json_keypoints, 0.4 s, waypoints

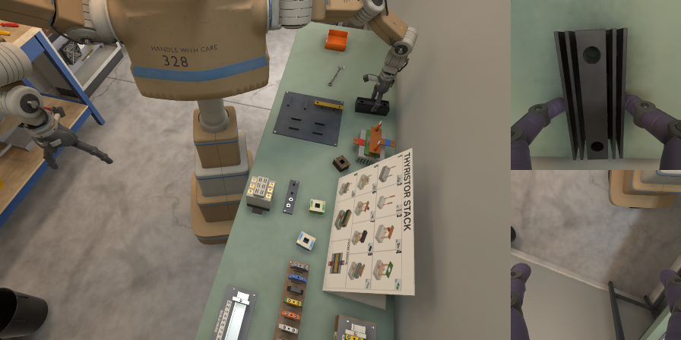R 313 -352 290, 0 0 -100, 0 100 0, 126, tips 0 -74 146, 0 74 147. L -43 714 35, 0 0 -100, -95 32 0, 56, tips 0 35 147, 0 -37 147. Base. Camera 773 87 918, -51 6 -86, 12 99 -1
{"right": {"points": [313.7, -352.0, 410.1, 313.4, -425.1, 290.1, 313.6, -279.0, 290.1], "thumb": [0.0, -74.4, 146.1], "index": [0.0, 73.6, 146.7]}, "left": {"points": [-43.6, 714.0, 155.1, -79.3, 726.3, 35.0, -7.3, 702.0, 35.2], "thumb": [0.0, 35.4, 146.5], "index": [0.0, -37.2, 146.7]}, "base": [0.0, 0.0, 0.000]}

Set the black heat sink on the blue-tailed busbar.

{"right": {"points": [313.5, -351.8, 410.2, 313.4, -424.8, 290.2, 313.5, -278.7, 290.3]}, "left": {"points": [-43.5, 714.0, 155.1, -70.1, 723.2, 35.0, -16.1, 705.0, 35.2], "thumb": [0.0, 15.5, 141.1], "index": [0.0, -6.2, 138.7]}, "base": [-0.1, 0.1, 0.000]}
